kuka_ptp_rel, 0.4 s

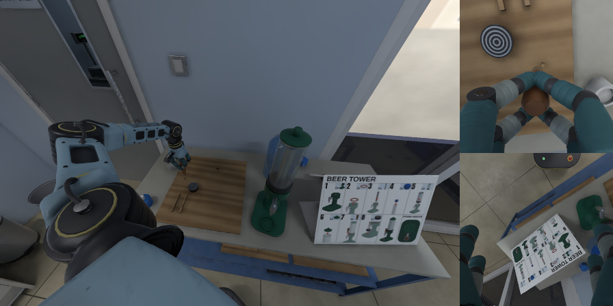R joints -13 147 51 88 -32 107 132, 365 -189 613, 0 0 -100, 0 100 0, 112, tips 19 -66 131, 19 66 131, -19 66 131, -19 -66 131. L joints 92 92 -117 81 -86 65 102, 356 596 128, 0 0 -100, -40 92 0, 0, tips 19 3 130, 19 -7 131, -19 -5 130, -19 4 130. Torso joints 781. Base. Head 41 42. Camera 116 58 707, 55 49 -68, 66 -75 0

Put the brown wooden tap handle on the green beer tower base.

R: PTP_REL {A1 -0.16, A2 0.17, A3 0.01, A4 -0.18, A5 0.00, A6 -0.03, A7 -0.05}
L: PTP_REL {A1 0.76, A2 2.31, A3 6.60, A4 20.20, A5 -6.90, A6 7.85, A7 14.40}
